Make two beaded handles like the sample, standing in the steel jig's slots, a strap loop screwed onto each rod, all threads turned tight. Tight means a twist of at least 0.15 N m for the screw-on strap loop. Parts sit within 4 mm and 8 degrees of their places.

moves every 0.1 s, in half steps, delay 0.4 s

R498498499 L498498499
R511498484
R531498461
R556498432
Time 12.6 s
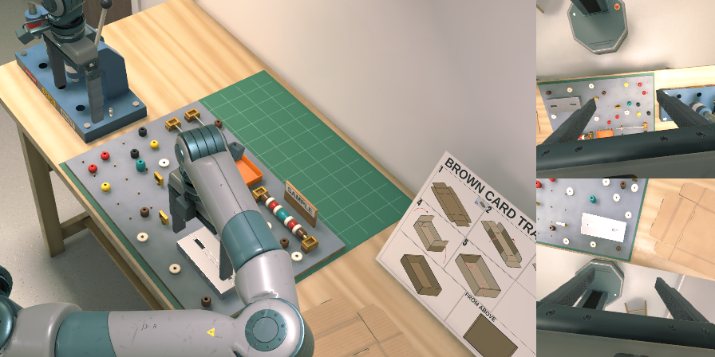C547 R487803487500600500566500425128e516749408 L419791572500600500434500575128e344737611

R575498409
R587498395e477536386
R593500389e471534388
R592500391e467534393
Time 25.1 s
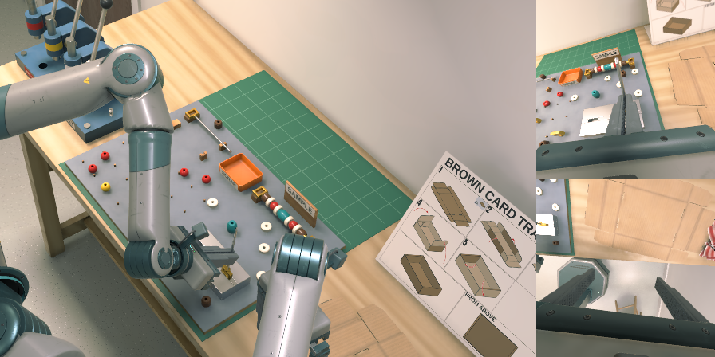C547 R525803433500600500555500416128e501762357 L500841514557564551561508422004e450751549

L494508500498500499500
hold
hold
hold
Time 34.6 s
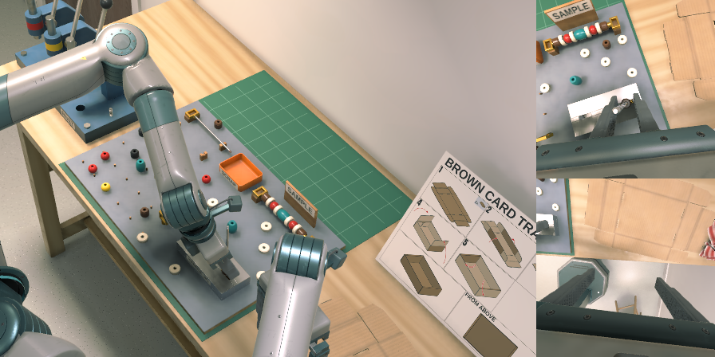C547 R525803433500600500555500416128e501762357 L502850516533593517547500412033e441758575

L571380542501528498500
L558384547501528498500
L539394554501526498500
L514422556500522500500
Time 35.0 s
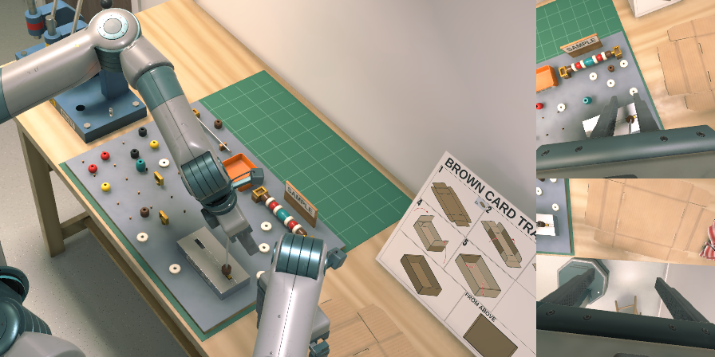C547 R525803433500600500555500416128e501762357 L513834522534593515540500408033e438750577

L491460554500518500500
L478510542500518500503
L477562529501520498500
L485602519501524498500
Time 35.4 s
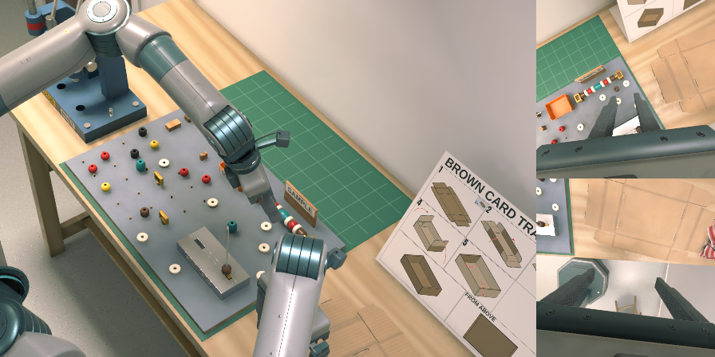C547 R525803433500600500555500416128e501762357 L522816530536593510525500403036e433744580

L490628508500526500500
L495638503500526500500e507588521
L496640499500524500500e509588513
L497628497500518500500e509578507
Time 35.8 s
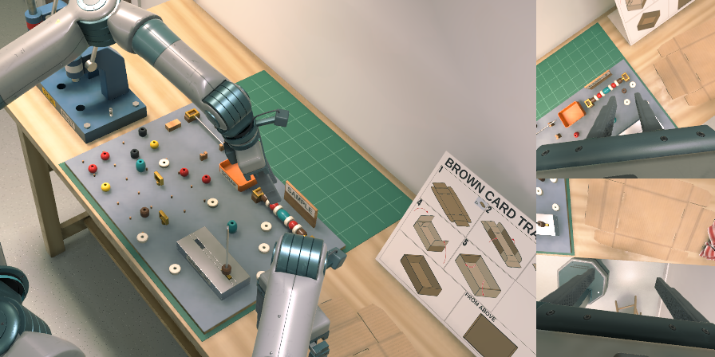C547 R525803433500600500555500416128e501762356 L520818536537593506514500401039e430749588

L496608499500512500500
L496576499
L496542499
hold
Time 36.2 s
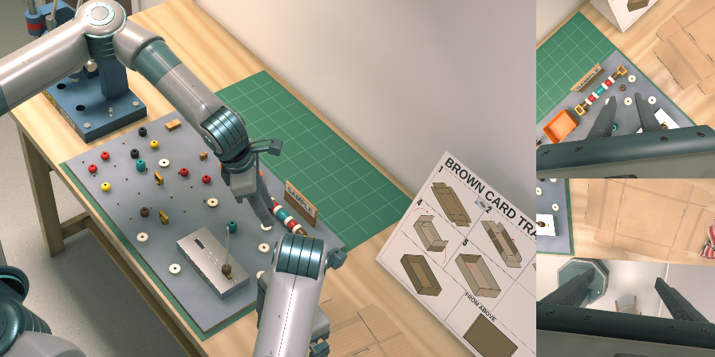C547 R525803433500600500555500416128e500762356 L520844537537593500499500400039e431763591

hold
hold
L498498501
hold
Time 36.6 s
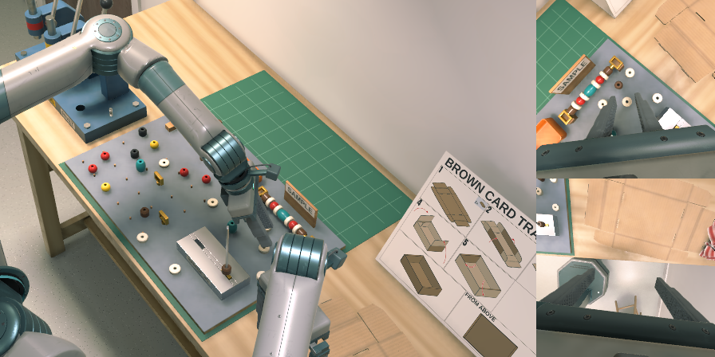C547 R525803433500600500555500416128e500762356 L520853537537593499496500400039e431769591

hold
hold
L498496501
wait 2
L498528501
L498556501498500499500
L496564501
L498548501
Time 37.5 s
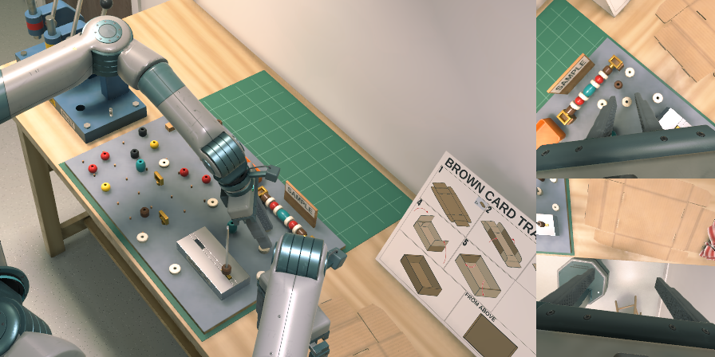C547 R525803433500600500555500416128e501762357 L520853537537593499496500400039e431769591

hold
hold
hold
hold
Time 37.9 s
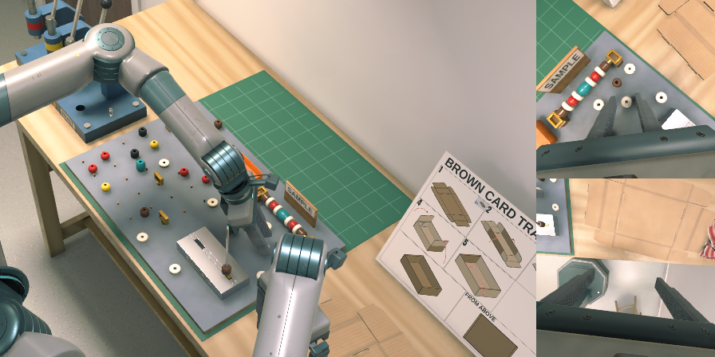C547 R526803433500600500555500416128e501762357 L520863537537593498496500400039e432775591

L498500501501500498461
hold
hold
L496498501500500500500
L496480501
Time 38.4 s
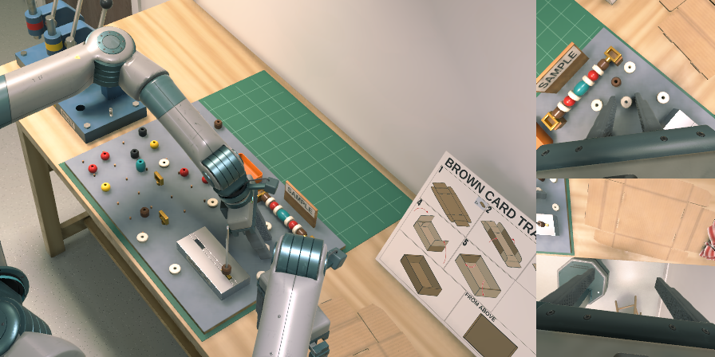C547 R525803433500600500555500416128e500762356 L520863537537593498496500400039e432776591

L496452501
L496414499e498446499
L493386496e494426500
L488366491
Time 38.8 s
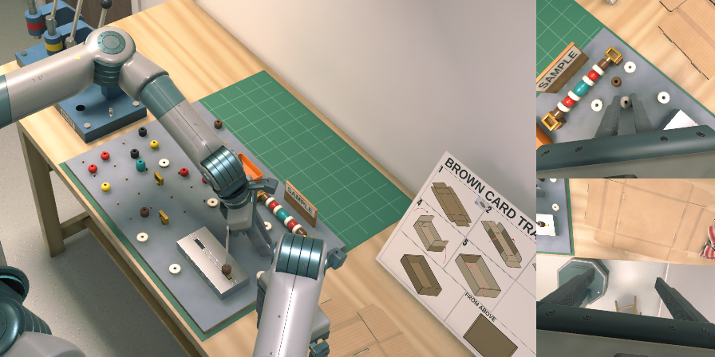C547 R525803433500600500555500416128e501762356 L520863537538593498496500400023e432775591

L483362485
L474362474
L464368463
L450380449
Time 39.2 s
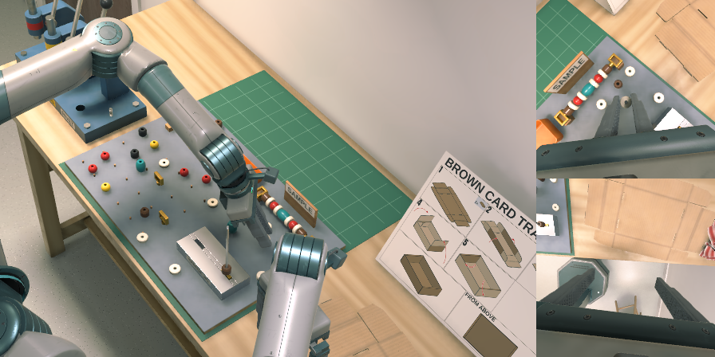C547 R525803433500600500555500416128e500762356 L519847536538592499496500400023e430765591

L436396433
L426416424e494432478
L425434419e500438471
L434458430
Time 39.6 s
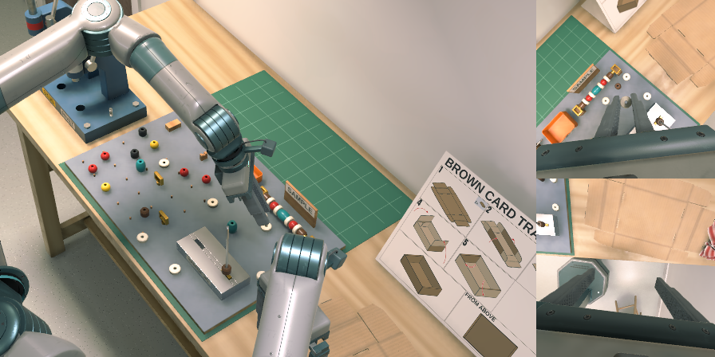C547 R525803433500600500555500416128e500762356 L515828532538592499496500400023e428752591

L450484449
L467502470
hold
hold
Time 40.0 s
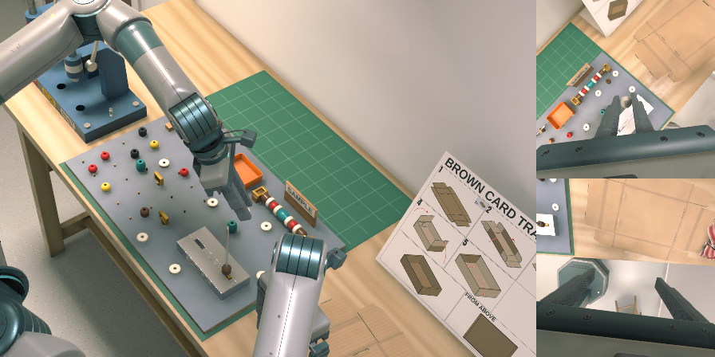C547 R525803433500600500555500416128e501762357 L503814518538592499496500400023e427741587

hold
L496498499
hold
hold
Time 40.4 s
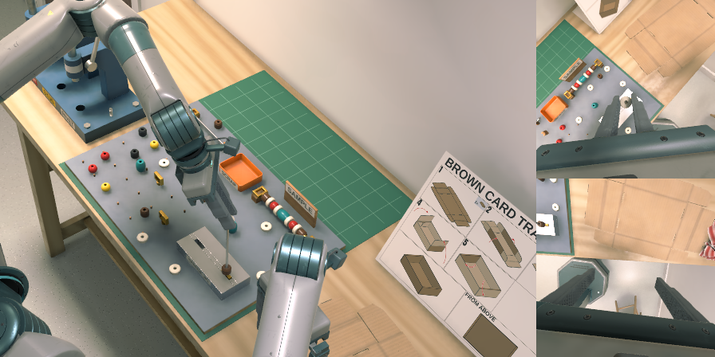C547 R525803433500600500555500416128e501762357 L499814515538593499496500400023e427740586

hold
L498500499
L498504499
L499508498
L498512499
L498514499
L496512501
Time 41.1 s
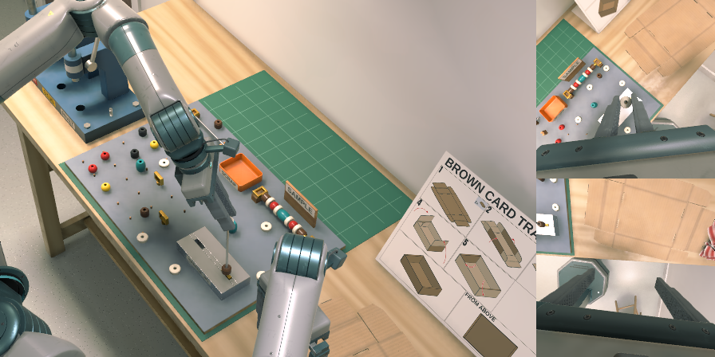C547 R525803433500600500555500416128e501762357 L499814514538593498496500400023e427740586

hold
hold
hold
L498528499
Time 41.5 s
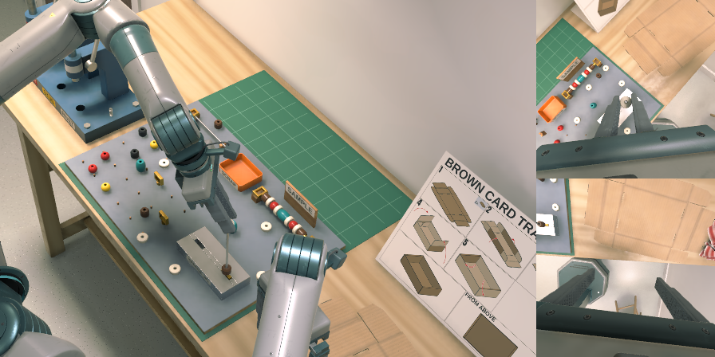C547 R525803433500600500555500416128e501762357 L499817514538593499496500400023e428741586

L498558499
L498592499
L498608501e523566500
L498616501e523570498
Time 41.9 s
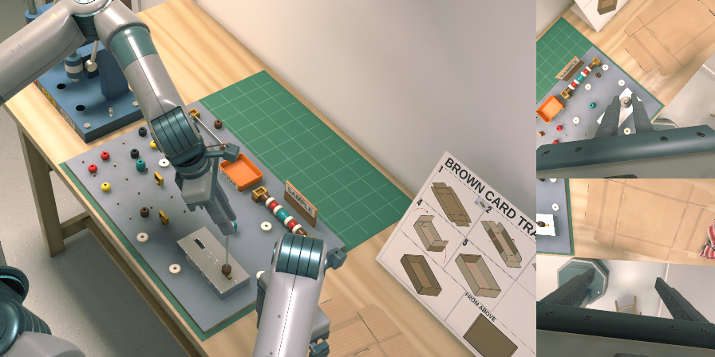C547 R525803433500600500555500416128e501762357 L499819514538593499496500400023e428742586

L496614501
L496598499
L496578499
L498548499
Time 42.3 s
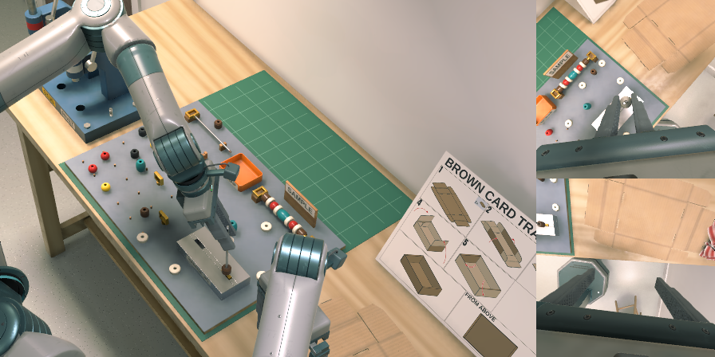C547 R526803433500600500555500416128e501762357 L500834514537593499496500400023e432752586

hold
hold
hold
hold
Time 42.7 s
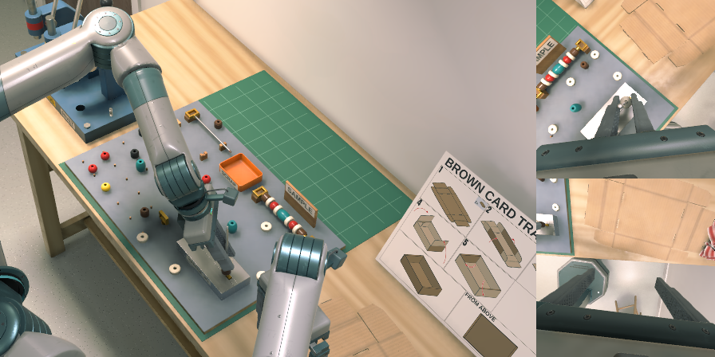C547 R525803433500600500555500416128e501762357 L500849514538593498496500400023e434761586

L496498501500500500514
hold
hold
hold
L485492502
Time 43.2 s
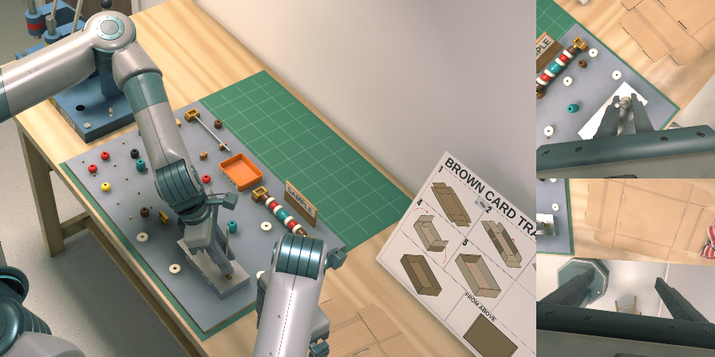C547 R525803433500600500555500416128e501762357 L500850514538593498496500400032e434762586

L462484504
L441480519
L430482543e456482548
L432488575499500502500e436484567
L441496602501500504500e423488576
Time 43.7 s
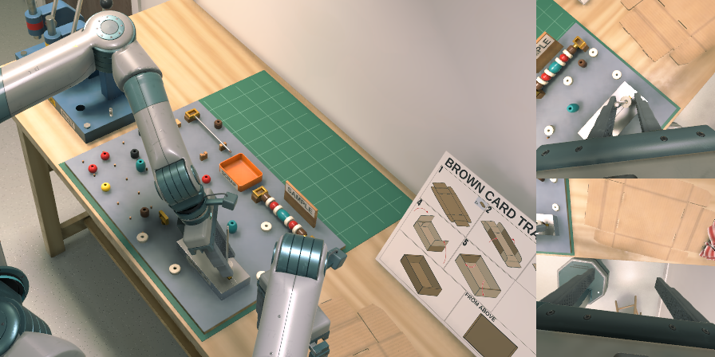C547 R526803433500600500555500416128e501762357 L498849514538593499496500400037e434762587

L451504619500500506500e414498580
L459508628500500508500e408502578
L464512631500500508500e408504572
L468512630500500508500e410504564
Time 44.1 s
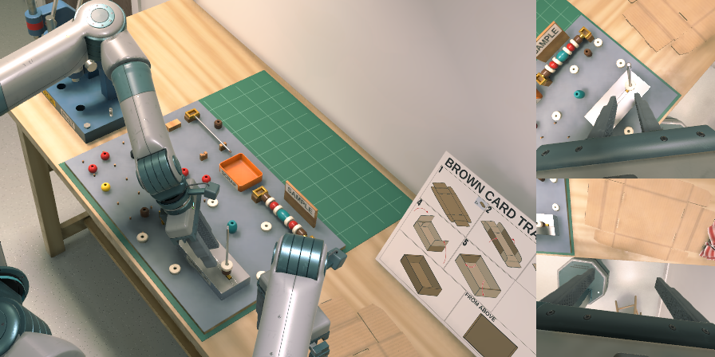C547 R525803433500600500555500416128e501762357 L488847522538593499496500400037e424759597

L468512632500500508500
L470512633500500508500
L469512635500498508500
L468512632502498507500e419506540
